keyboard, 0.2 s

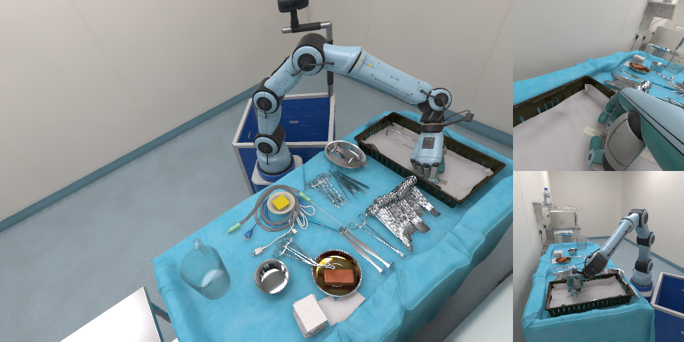R 465 833 639, 27 94 -21, -61 0 -79, 15, tips 20 33 128, 21 79 130, 7 52 88, -12 48 79, -25 46 71. Camera 848, -15 71 68, 98 21 0

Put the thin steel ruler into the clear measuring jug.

> d3 f5 s3
